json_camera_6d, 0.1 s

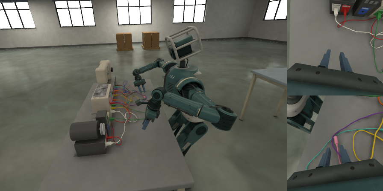R -7 -38 1478, 33 93 -13, -86 24 -45, 29. L 4 164 823, -35 83 44, 7 -45 89, 29. Base. Camera 672, -3 -89 -45
{"right": {"position": [-0.007, -0.038, 1.478], "rotation": [0.391, -0.261, -0.882, -0.858, 0.244, -0.453], "gripper": 0.029}, "left": {"position": [0.004, 0.164, 0.823], "rotation": [-0.936, -0.338, -0.099, 0.069, -0.450, 0.890], "gripper": 0.029}, "base": [0.000, 0.000, 0.000]}

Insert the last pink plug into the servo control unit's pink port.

{"right": {"position": [-0.005, -0.036, 1.474], "rotation": [0.391, -0.260, -0.883, -0.858, 0.243, -0.452], "gripper": 0.029}, "left": {"position": [0.004, 0.164, 0.823], "rotation": [-0.936, -0.338, -0.099, 0.068, -0.450, 0.890], "gripper": 0.029}, "base": [0.000, 0.000, 0.000]}
